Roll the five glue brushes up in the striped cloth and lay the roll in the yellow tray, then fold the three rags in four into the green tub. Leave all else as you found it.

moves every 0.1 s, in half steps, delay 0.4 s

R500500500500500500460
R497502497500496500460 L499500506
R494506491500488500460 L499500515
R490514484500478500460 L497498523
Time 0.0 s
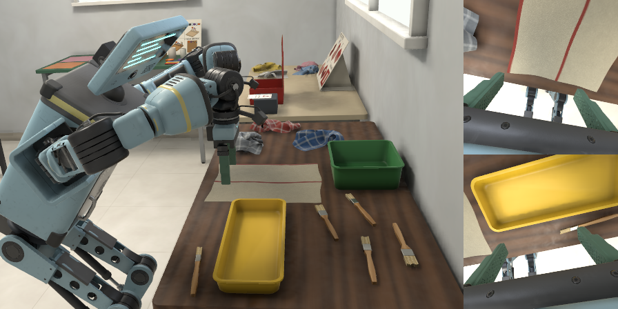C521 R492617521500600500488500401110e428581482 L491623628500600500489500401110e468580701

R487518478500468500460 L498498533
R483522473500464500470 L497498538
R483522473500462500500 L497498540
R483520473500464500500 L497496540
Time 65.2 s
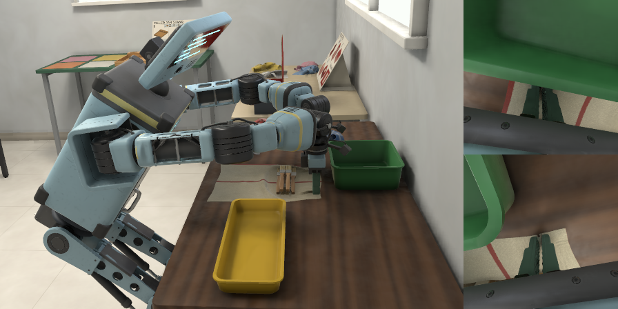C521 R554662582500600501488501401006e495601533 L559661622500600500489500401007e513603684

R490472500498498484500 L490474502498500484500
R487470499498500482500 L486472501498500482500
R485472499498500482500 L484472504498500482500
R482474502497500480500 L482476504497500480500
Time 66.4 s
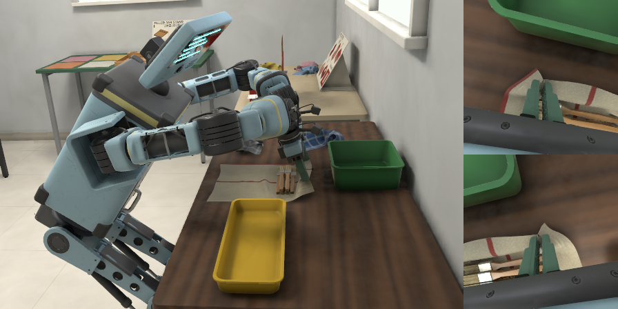C521 R546650583533594496489500401006e488590521 L551651624533594496488500401007e509594699

R472500503497500478500 L472500503497500478500
R472502503497500478500e495490497 L472502503496500476500e496494507
R474504504496500476500 L474504504496500476500e498496500
R474508502496500476500 L474508504499500478500e501502498
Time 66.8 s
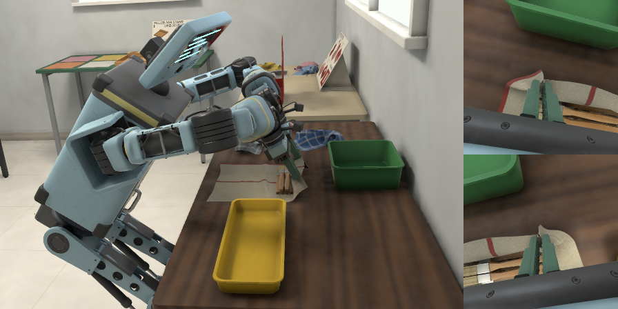C521 R540649584549587494489500401006e485587517 L545649624549587495488501401007e508592703

R474510502497500478500 L474510504499500478500e503506497
R474512502497500478500 L474514502498500476500e506510492
R476512504497502478500 L476512502497500478500e507514488
R480512503498502482500 L480510503498500482500e506510490
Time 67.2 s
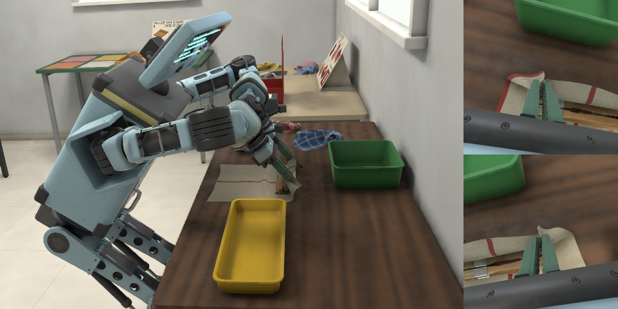C521 R534649585564577493489500401006e484586516 L539649625564577493489500401007e507591705

R486508501499500486500 L486508501499500486500
hold
R500496500
L500500502
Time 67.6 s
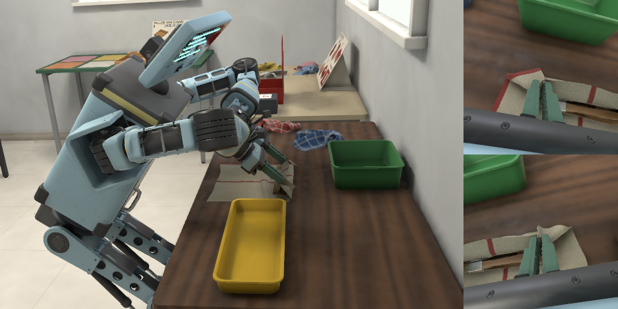C521 R529651585575565491488500401006e486587518 L534651626575565491488500401007e508593703

hold
hold
hold
hold
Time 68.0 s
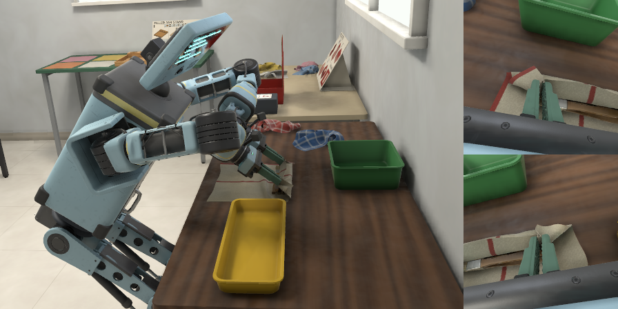C521 R528652585578562491489500401006e487589519 L532653626578561491489501401007e509594701

R498496500 L500496500
R498490500 L498490500
R498484500 L496484501498500500500
R496482499 L496480501
R494480499 L496478499
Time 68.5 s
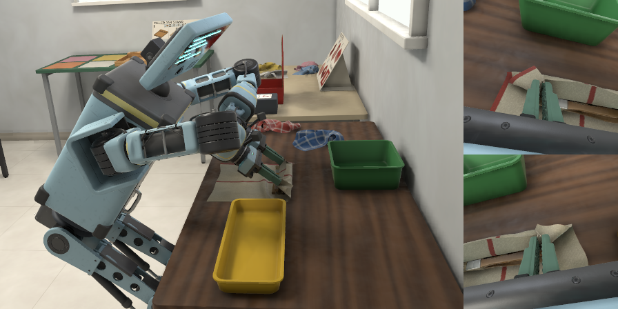C521 R528652585578562491489500401006e487589519 L532653626578562491489501401007e509594702

R494480499500500498500e495480503 L494478499
R492478502e496482501 L492480500
R490480502e496486499 L490480502
R490484500e495488497 L488482501
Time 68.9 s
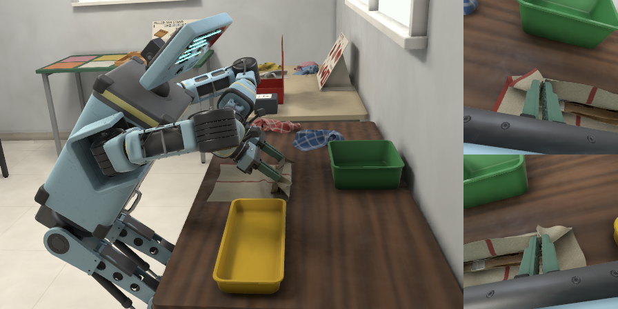C521 R527649585578562491488500401006e486588518 L532649626578562491489500401007e508593703

R490484500 L488482501
R490484502 L490484502
R492490502 L494490501
R496494501 L498494500
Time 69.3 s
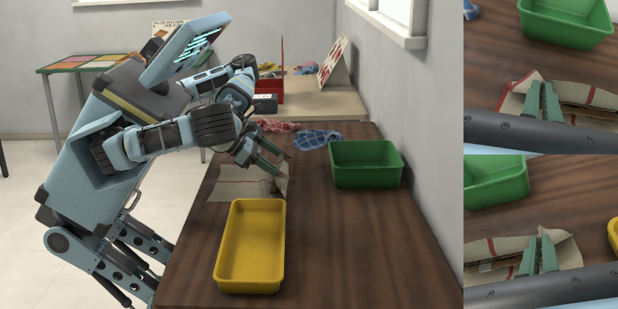C521 R525645585578561491489500401006e485584518 L530645626578562491488500401007e507590703

hold
hold
hold
hold
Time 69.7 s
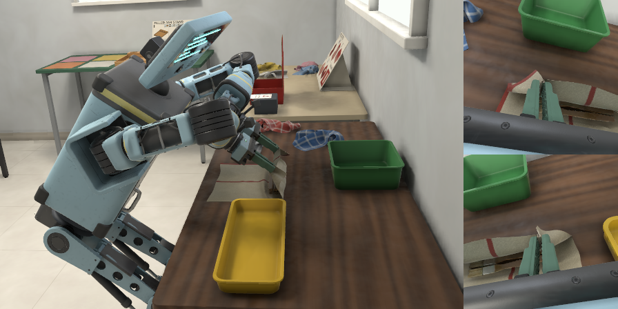C521 R523642586578561491489500401006e484582518 L528642626578562491489500401007e507588703

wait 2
R498498500 L498498500
R498494500 L496494501
R496488501 L494488499
R494484499 L494486499
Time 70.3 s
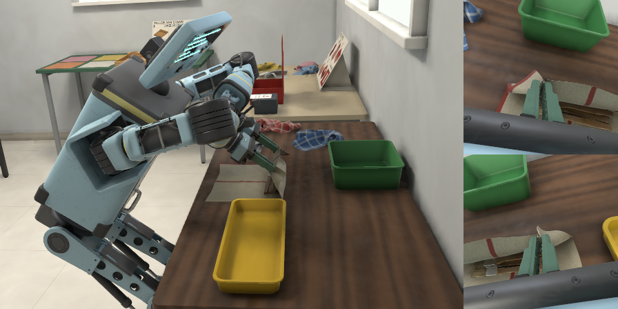C521 R523642586578561491488500401006e484582518 L528642626578562491489500401007e506587703

R494484499 L494484501500500498500
R494484501 L494484501
R496488501 L496488501
R498492500500500502500 L496492501
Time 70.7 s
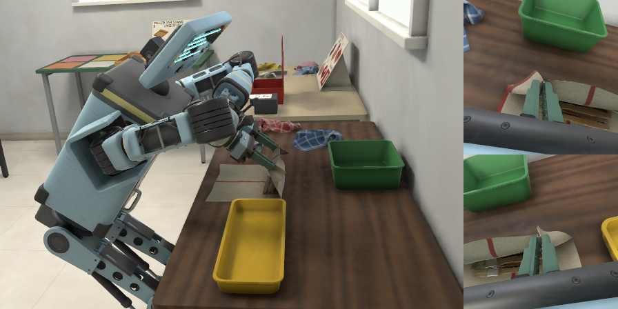C521 R523640586578561491489500401006e484582518 L527640626578562491488500401007e506587703

R498496500 L498496500
hold
hold
hold
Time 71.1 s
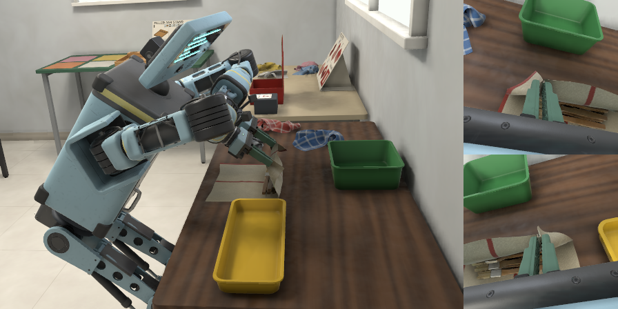C521 R521637586578561491488500401006e483580518 L526637627579561491488500401007e506585704

R496502499 L494502499500500502500
R490506500500500502500 L488506501501500504500e500494498
R482510502499500506500 L482510502501500506500e500494498
R476512504500500508500e502496508 L478512503502502508500
R476514504501500506500e502498510 L478516503500500508500
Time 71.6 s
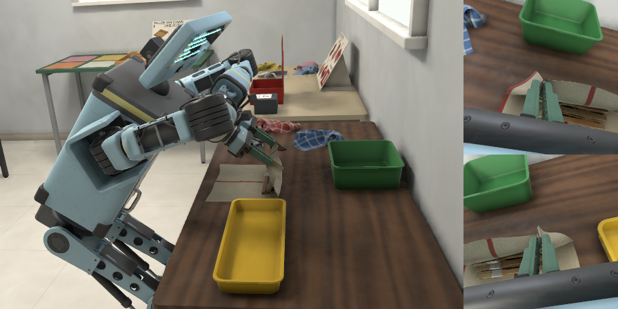C521 R521637586578562491488500401006e483580517 L526637627579561491489500401007e506585704

R478518503501500506500 L478518503500500508500
R480520501500500508500 L478520501502500508500
R480520503500500508500 L480520501502500508500
R482522502502500508500 L482520502502500508500
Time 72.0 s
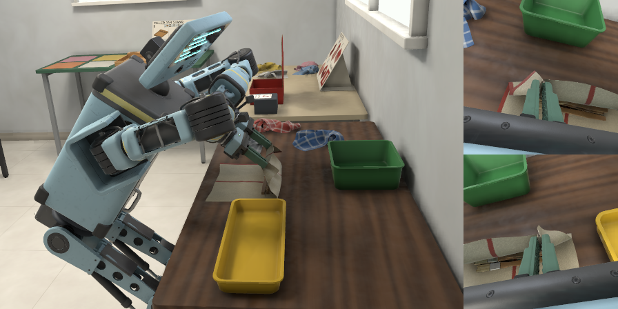C521 R517639586575565491488500401006e483580518 L522639627576565491488500401007e505584703

R484522502501502506500 L484522504500500508500
R484524502501502506500 L486524501499500506500
R486526501499500506500 L488526501501500506500
R490526500501500506500 L490526500
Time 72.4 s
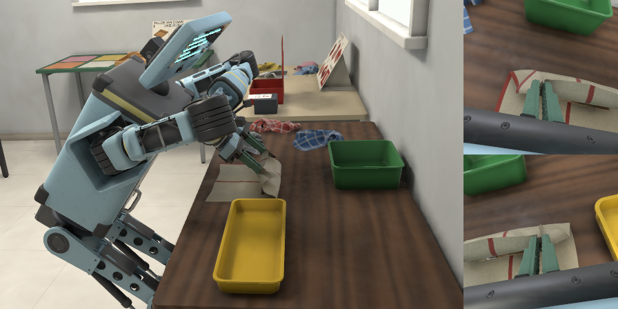C521 R513643587572569492489500401006e484581519 L517643627572569491488500401007e506586702

R492526502501500504500e507512504 L492528502501500504500
R494528501501500504500e507510503 L494528501501500504500
R498528500 L496528501499500504500
R500526500500500502500 L500526500e501508498
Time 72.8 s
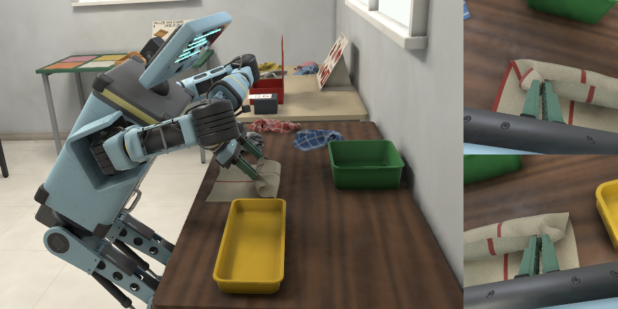C521 R510648587569572491488500401006e486584520 L514648628568573492488500401007e508589701

R502526500 L502526500e503508493
R502520500 L502518500e503514495
R502514500 L502514500e503512497
L500510502
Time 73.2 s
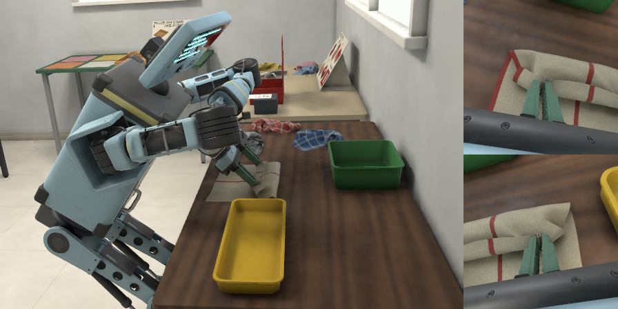C521 R509654587567574492488500401006e487587521 L513654628566574492488499401007e509593700

L500502500
R500500500
hold
hold
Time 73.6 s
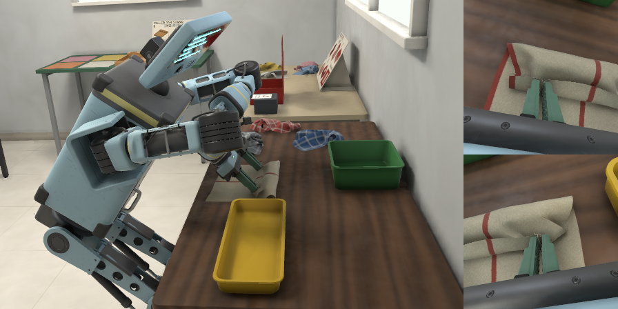C521 R509658587567574492488500401006e489590522 L514658628566574492488499401007e509595700

R500500500500500500524 L500500500502500500523
hold
L500500500500500500500
hold
hold
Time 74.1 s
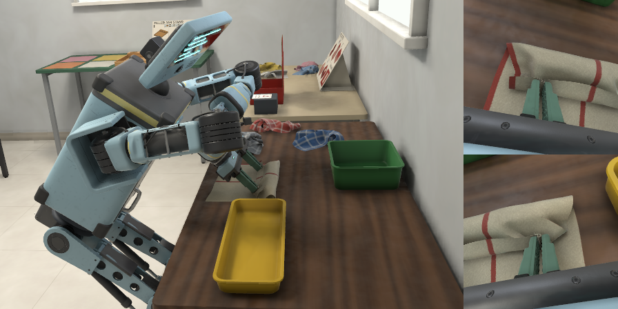C521 R509658587567574492488500401008e489590522 L514658628566574492488500401008e509595700

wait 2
R496492501500500508500 L496492501502500508500
R490482502502500516500 L492482502501500514500
R484470502501498522500 L486470503503502522500
R480466501500492527500 L480468503506506525500
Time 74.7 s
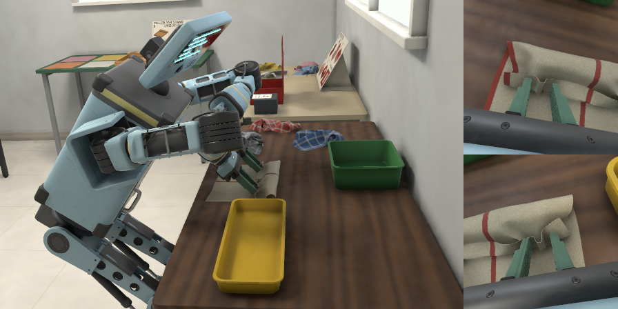C521 R509658587567574492488500401030e489590522 L514658628566574492488500401030e509595699

R482472502498484525500 L482472502509514522500
R486482503495478522500e483482481 L486482501511522520500
R488486503492474518500e487486487 L490488500512526518500
R488486503492474518500e489490486 L490486502512526518500
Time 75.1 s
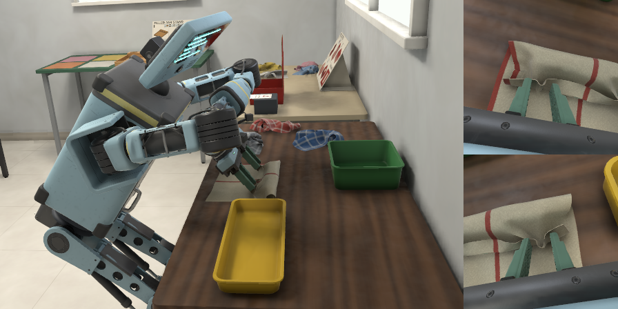C521 R507655588559581493489499401030e487587519 L512655628559581493487500401030e508593702

R487486499492474518500e489492486 L488486503512526518500
R487484499492474518500e489490490 L486486503514526515500
R486486501492472520500e492492494 L486486503514528515500
R488486501492474520500 L488484503512528518500
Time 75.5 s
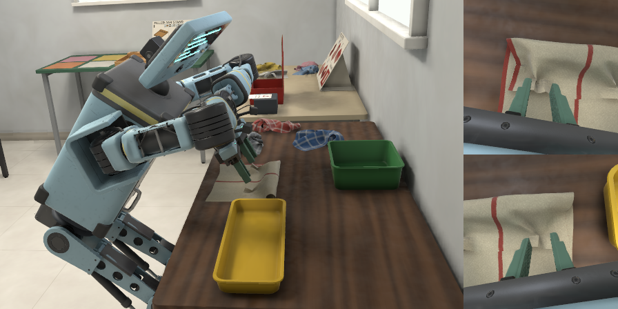C521 R504650588545589497504495400030e483583515 L509650629544589492473505404030e506589707

R487484499492474518500 L488484503512526518500
R487484499492474518500 L488484503512524516500
R489488498493478516500 L488488503509520512500
R492492500495484512500 L493492504506516509500
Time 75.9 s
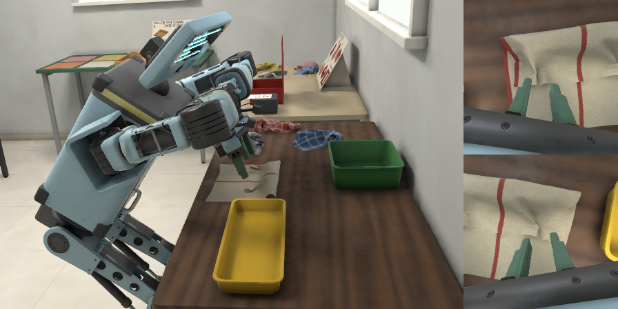C521 R501647588532595499525491404030e481582513 L506647629532595493453509412030e505587708

L497496503505508505500
R498498500
hold
hold
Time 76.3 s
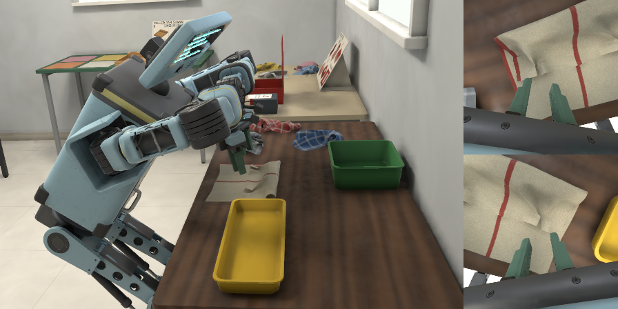C521 R498644588519598499544490410030e480581512 L503644630519598496437510423030e504586709

B499500500
B491500500
B477500500
B467500500
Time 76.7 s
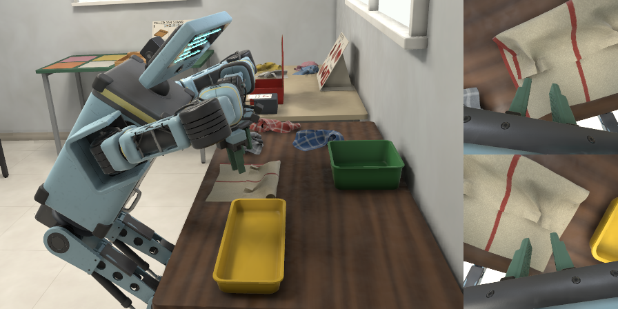C521 R498643588517598498547490412030e481581513 L503643630517598498434510425030e504586708

B469500500
B483500500
hold
hold
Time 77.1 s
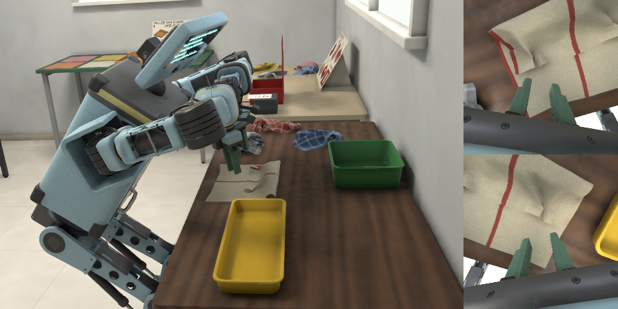C521 R492643589517599498547490412030e476581513 L497644631517599498434510425030e500586709

hold
hold
hold
hold
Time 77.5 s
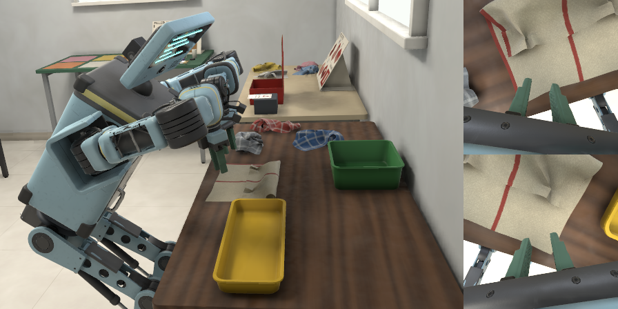C521 R485643589517598498547490412030e468581514 L490643632517598498434510425030e492586710

R498502500500492502506 L500502500500508502506
R494502501499484502500 L494502499502516501500
R492504502497474505500 L492504500503524503500
R490508502497466507500 L490506500503532505500
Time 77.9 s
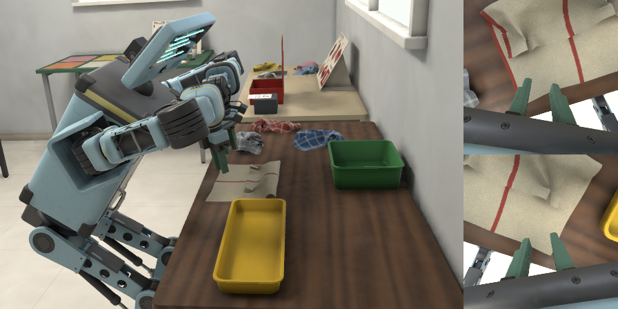C521 R485643589517598498547490412030e468581514 L491643632517598498434510425030e492586710

R490508502499464506500 L490508502503536505500
R490506500497464505500 L488508501503538505500
R490506500497464507500 L488508501504536507500
R488508503497464507500e502506501 L490506500506536507500
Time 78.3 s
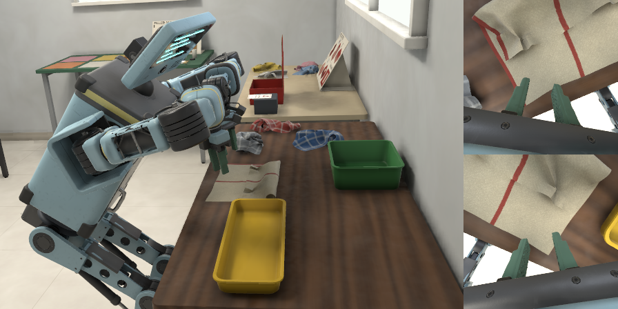C521 R484644590515599499559491420036e469582514 L489644632515599497424510435036e492587710

R490508502497464507500 L490506500505536505500
R488506501497464507500 L488508501503536505500e502506500
R488506501497464507500 L488508503503536505500e500502502
R490508500497464505500 L490506502503536505500
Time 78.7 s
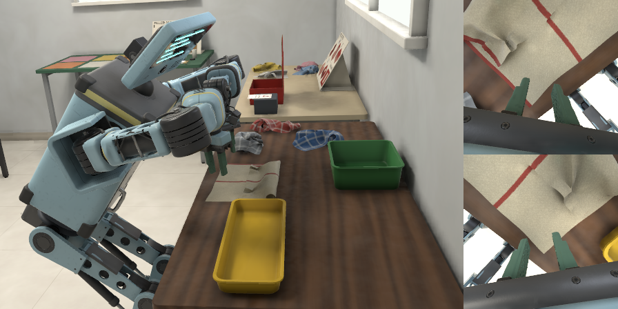C521 R482645590510600501579493439036e469586513 L487645632509600497409507459036e493590711

R490508500497464505500 L490508502503536505500
R490506500497466507500 L490506500503534505500
R492506502499472506500 L490506500503528505500
R494504499499480504500 L494504501503520503500
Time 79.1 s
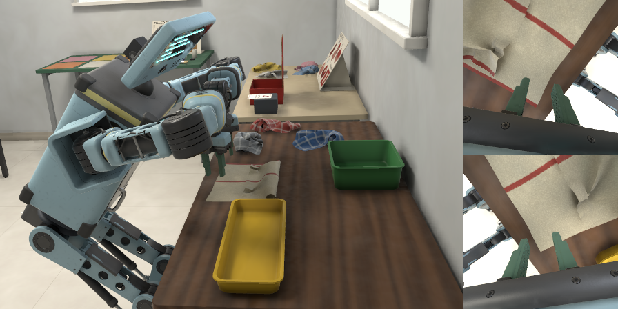C521 R479647590505600501593496463036e470587513 L484647632505600498401504485036e493592710

L498502500502510501500
R498500500500498500500
hold
L498500500500500500500
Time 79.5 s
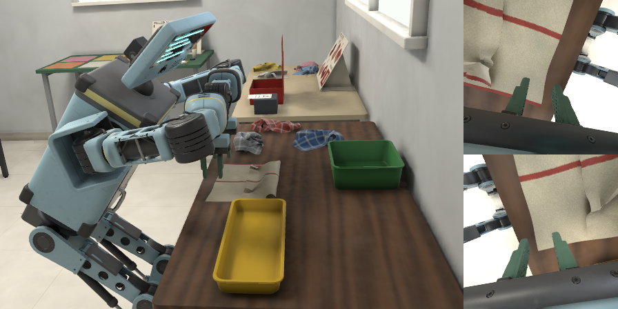C521 R477648590500600500599500486036e471590513 L482648632500600499400500509036e494594710

R502502500 L500502500
R504508501 L504508501
R509516502 L509516502
R515526503 L513524501
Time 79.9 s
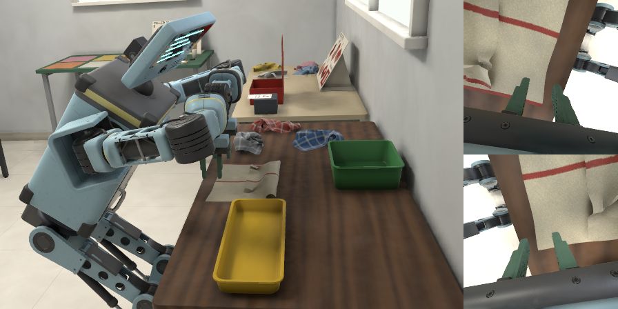C521 R477648590500600500599500488036e471590514 L482648632500600500401500511036e495594709

R517532504 L516532500
R514536505 L513536501
R509538502e507516504 L508538500
R504532501e505510503 L504532499
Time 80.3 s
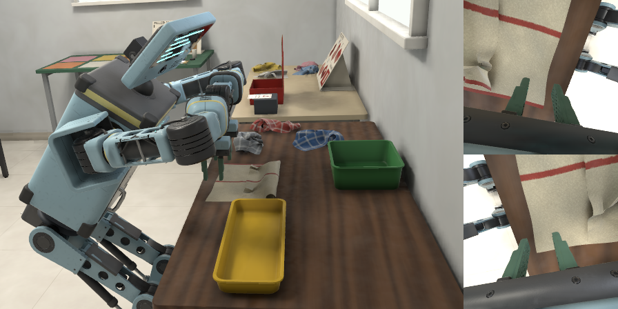C521 R478651591500600500599500488036e472591514 L483651633500600500401500512036e495595709

R500524500 L500522500
L498510500
hold
R500500500
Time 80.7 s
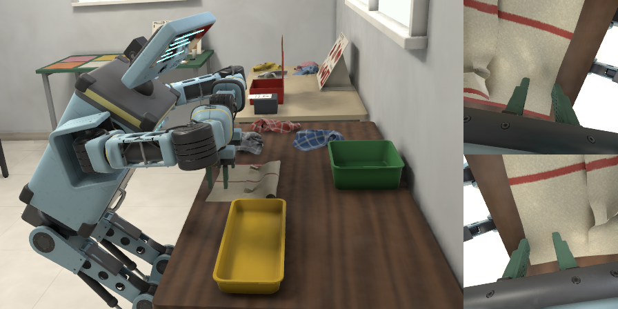C521 R481659591500600500599500488036e473595515 L486659633500600500401500512036e495600710

R500500500500498500500
hold
R500500500
hold
R500504500 L500502500
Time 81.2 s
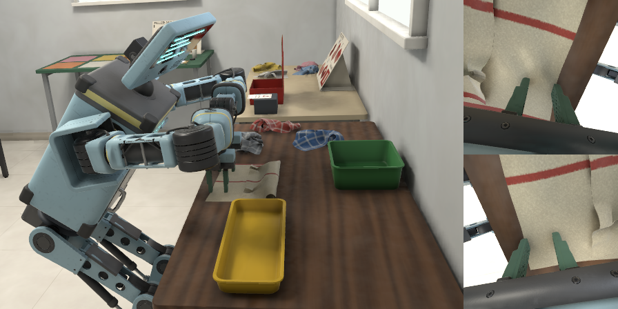C521 R481661591500600500599500488036e474597515 L486661633500600500401500511036e496602710

R500506500 L500506500
R500506500 L500506500
R500506500 L500506500
R500506500 L500506500
R500506500 L500508500
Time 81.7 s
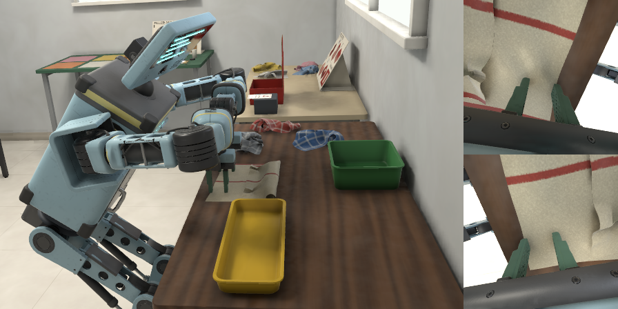C521 R481661591500600500599500489036e474597515 L486661633500600500401500511036e496602710

hold
hold
R500506500500500500493 L500506500500500500493
hold
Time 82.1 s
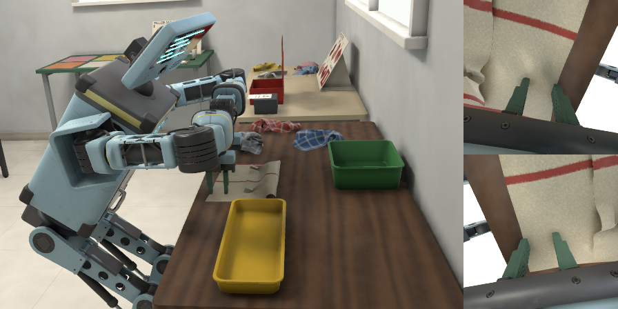C521 R481662591500600500599500489036e474597515 L486662633500600500401500512036e496603710

L500506500500500498493
R502506500500500500493 L502506500500500498493
L502506501500500500493
R502504500500500500493 L502506501500500500493
L502506500500500500493
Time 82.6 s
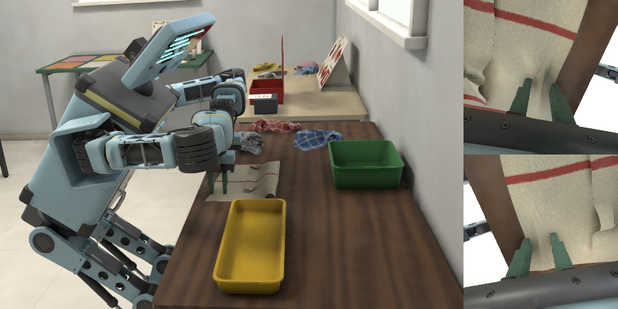C521 R481662591500600500599500489030e474597515 L485662633500600500401500512025e496603710

R500506498500500500494 L502506500500500500494
L500504500500500500496
R500506500500502500497 L500506502500500500497
L500506502502500500497
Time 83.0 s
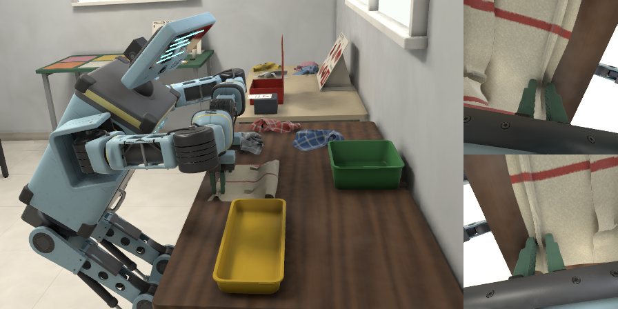C521 R481662591500600500599500489016e474598515 L486662633500600500401500512012e496603710

R501506498500500500497
L502506500500500500500
hold
R500506500 L500506502500500500504
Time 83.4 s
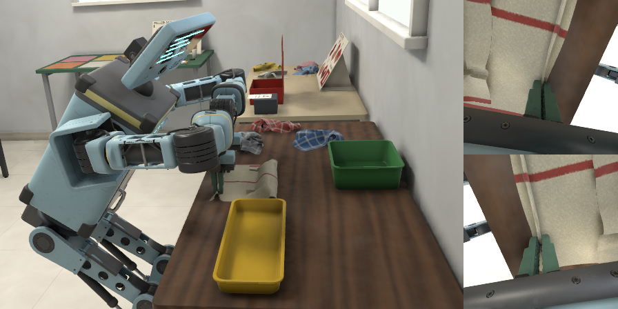C521 R481662591500600500599500488007e474598515 L486662633500600500401500512002e496603710

hold
R500506500498500500497
hold
hold
R500506498500500500504
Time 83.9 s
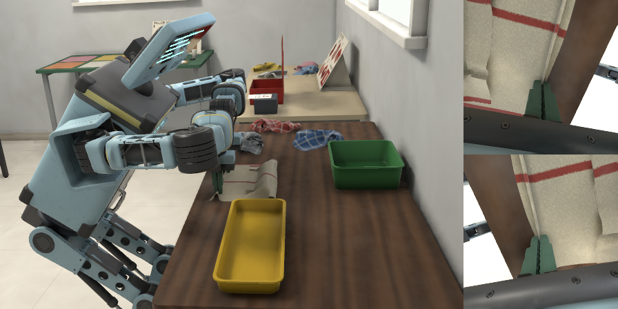C521 R481662591500600500599500488002e474598515 L486662633500600500401500512002e496603710

hold
hold
hold
hold
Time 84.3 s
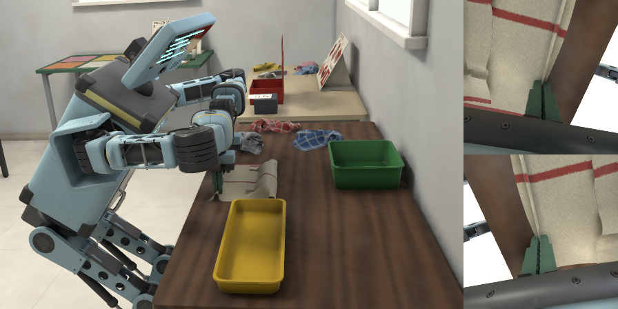C521 R481662591500600500599499489002e474597515 L486662633500600500401500512002e496603710

R502498500 L502498501
R504488499500500502500 L504488501
R506476499 L508476500
R508466498 L510468500
R512462497 L512464499502498501500
R514464497499500502500 L512464499
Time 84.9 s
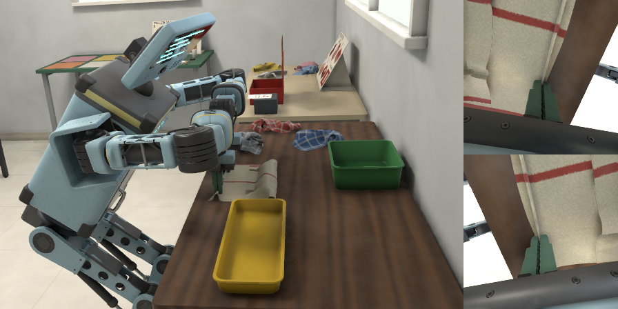C521 R481662591501600500599499489002e474597515 L486661633500600500401500512002e496603710

R516464496 L516466498
R518466498 L518468500
R520468497 L520468497
R522470497e497482503 L522468497
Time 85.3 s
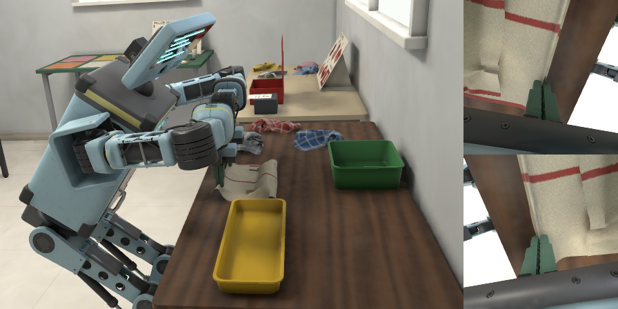C521 R483655591500600500599500489002e473595515 L488655632500600500401500511002e495600710

R524470496e497480505 L524470498
R526472496 L526472498
R528474495 L526474498
R528476495 L528476497
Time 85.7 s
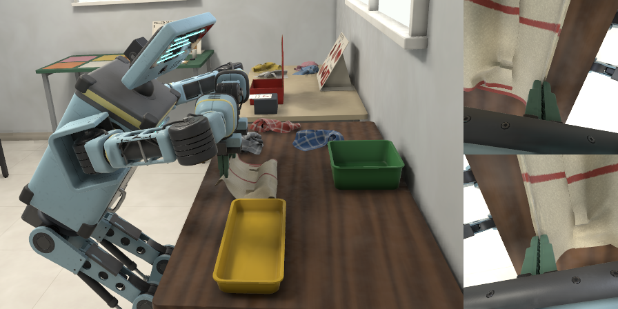C521 R487648591499600500599501489002e473592515 L491648632499600500401499511002e495596709

R530476495 L532476497
R532478497 L532478497e499488496
R534480496 L532480497e499486494
R534482496 L534480498
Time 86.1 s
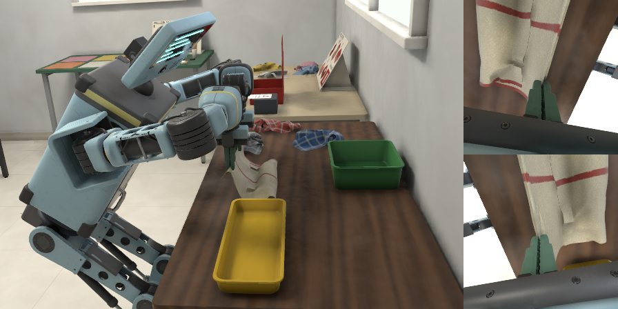C521 R492642590499600500599501489002e472588516 L497641631499600500401499511002e495594708

R534482494 L534482498
R534484494 L534484496
R534484494e502490510 L534484496
R534482496 L534482498
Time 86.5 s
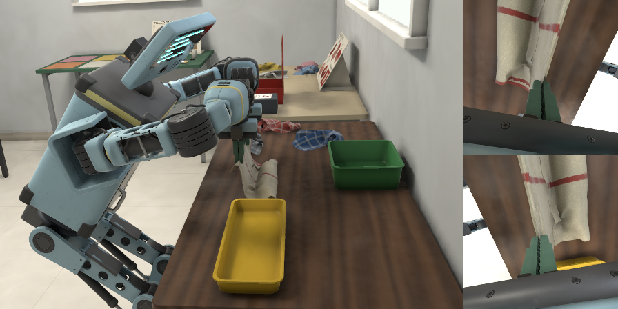C521 R499637589499600500599501488002e473587517 L504636630499600500401499511002e495591707

R530478497 L531478499
R526476496 L526476498
R519476495 L520478497
R514482497 L514482499
